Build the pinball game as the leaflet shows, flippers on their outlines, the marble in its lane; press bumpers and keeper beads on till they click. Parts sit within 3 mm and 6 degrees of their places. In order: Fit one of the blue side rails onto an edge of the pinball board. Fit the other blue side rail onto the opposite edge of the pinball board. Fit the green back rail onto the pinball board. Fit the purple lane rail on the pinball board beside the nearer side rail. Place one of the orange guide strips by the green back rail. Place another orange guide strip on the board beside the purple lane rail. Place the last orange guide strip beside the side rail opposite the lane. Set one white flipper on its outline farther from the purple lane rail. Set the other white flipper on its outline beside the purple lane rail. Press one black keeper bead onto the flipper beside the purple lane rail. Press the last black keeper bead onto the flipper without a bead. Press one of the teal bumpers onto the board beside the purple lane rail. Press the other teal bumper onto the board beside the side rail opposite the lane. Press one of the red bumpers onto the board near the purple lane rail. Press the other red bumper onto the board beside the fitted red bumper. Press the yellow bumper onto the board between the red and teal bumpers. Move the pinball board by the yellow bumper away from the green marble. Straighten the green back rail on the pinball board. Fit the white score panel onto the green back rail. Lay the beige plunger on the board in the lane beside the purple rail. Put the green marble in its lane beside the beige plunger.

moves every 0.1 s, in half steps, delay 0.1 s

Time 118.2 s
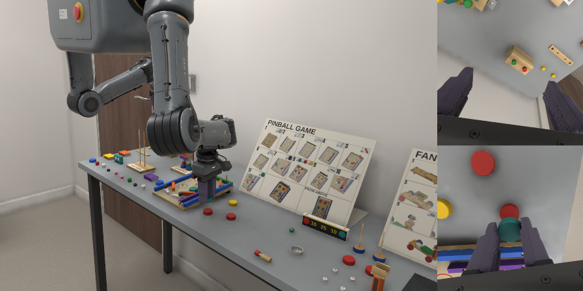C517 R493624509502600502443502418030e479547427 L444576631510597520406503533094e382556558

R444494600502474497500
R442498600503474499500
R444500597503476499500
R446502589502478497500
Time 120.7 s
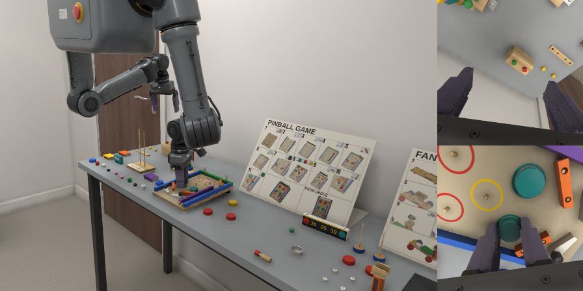C517 R471629548505600505475506403030e491554465 L444576631510597520406503533094e382556558

hold
R503514499
R501510498
R501504498
hold
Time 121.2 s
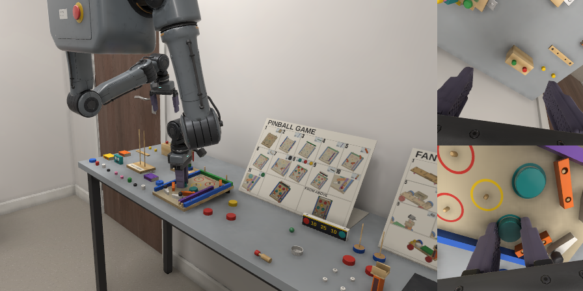C517 R471629548505600505475506403030e491554465 L444576631510597520406503533094e382556558

hold
R500500500
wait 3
R500500500500500500510
R500500500500500500506
hold
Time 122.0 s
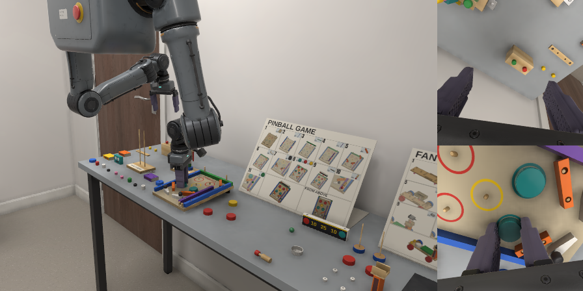C517 R471629548505600505475506404030e491554465 L444575631510597520406503533094e382556558

hold
R500496500
R499482497
R504470490500500500506
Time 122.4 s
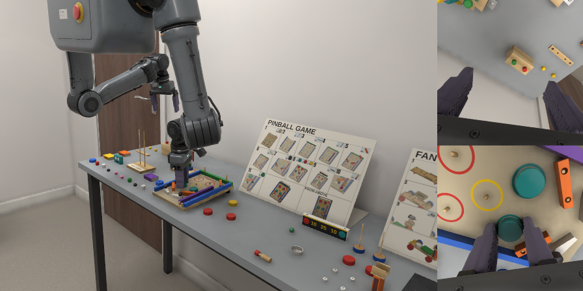C517 R471629548505600505475506403036e491554465 L444575631510597520406503533094e382556558

R521464459499500502500
R542466425496500502500
R557480399496500502500
R564494391495500504500
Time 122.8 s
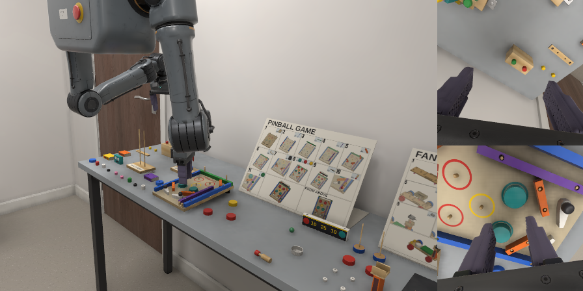C517 R476622539504600505475505403042e483555455 L444575631511597520406503533094e382556558

R567504391495500504500
R561512399496500502500
R553518415496500502500
R541522436496500502500
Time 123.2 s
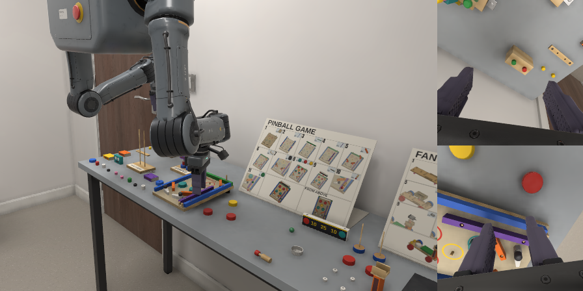C517 R490622516501600502474502403042e479551436 L444576631510597520406503533094e382556558

R522524462
R512522481
R504512493
hold
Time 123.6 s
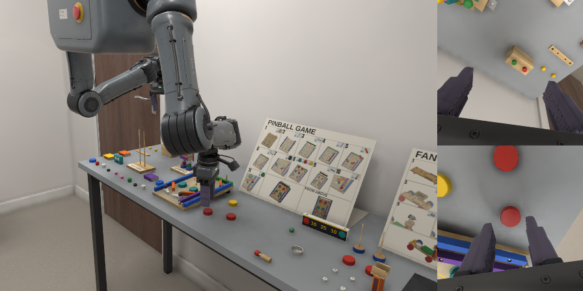C517 R496627506500600500474500403042e486547428 L444576631510597520406503533094e382556558

hold
hold
R502512501
R502524501
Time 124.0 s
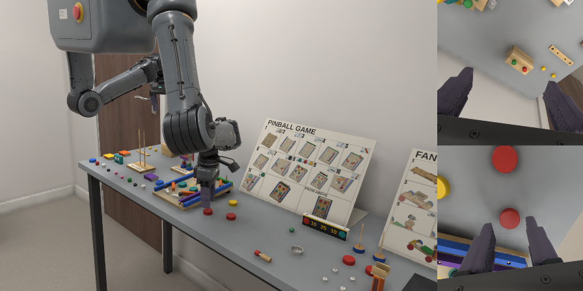C517 R496627506500600500474500403042e487546428 L444576631510597520406503533094e382556558

R501528498
R499528497
R501522498
R502514501500500500500
